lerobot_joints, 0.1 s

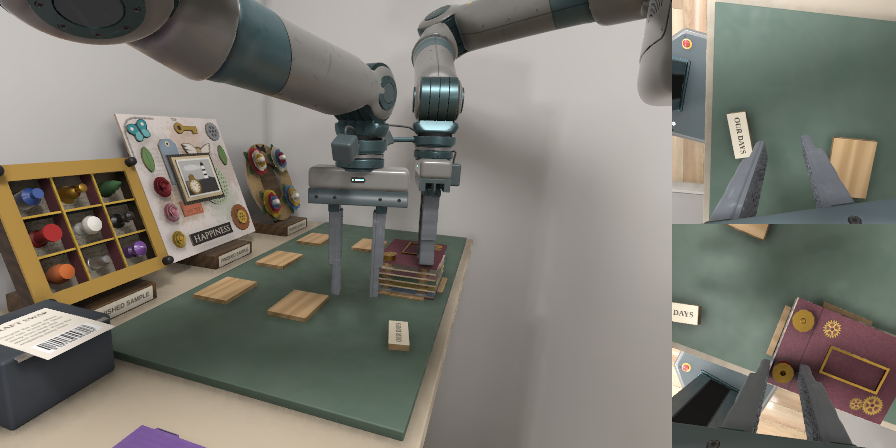R joints 89 25 -126 130 63 -64 -91, 390 -111 90, 0 0 -100, 39 -92 0, 34. L joints 71 28 -103 123 64 -81 32, 427 80 83, 0 0 -100, 91 40 0, 41. Torso joints 874. Base. Camera 173 570 295, 49 -84 -22, -86 -51 3
{"right_j1.pos": 88.7, "right_j2.pos": 25.0, "right_j3.pos": -125.9, "right_j4.pos": 130.3, "right_j5.pos": 63.3, "right_j6.pos": -64.1, "right_j7.pos": -91.1, "right_grip.pos": 27, "left_j1.pos": 71.4, "left_j2.pos": 28.0, "left_j3.pos": -102.7, "left_j4.pos": 122.5, "left_j5.pos": 64.0, "left_j6.pos": -81.3, "left_j7.pos": 32.2, "left_grip.pos": 32, "t1.pos": 874.1, "forward.pos": 0.0, "left.pos": 0.0, "turn_left.pos": 0.0}

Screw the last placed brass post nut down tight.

{"right_j1.pos": 85.6, "right_j2.pos": 27.0, "right_j3.pos": -121.9, "right_j4.pos": 130.4, "right_j5.pos": 63.3, "right_j6.pos": -67.8, "right_j7.pos": -71.2, "right_grip.pos": 11, "left_j1.pos": 71.4, "left_j2.pos": 28.0, "left_j3.pos": -102.7, "left_j4.pos": 122.5, "left_j5.pos": 64.1, "left_j6.pos": -81.4, "left_j7.pos": 32.2, "left_grip.pos": 32, "t1.pos": 874.1, "forward.pos": 0.0, "left.pos": 0.1, "turn_left.pos": 0.0}
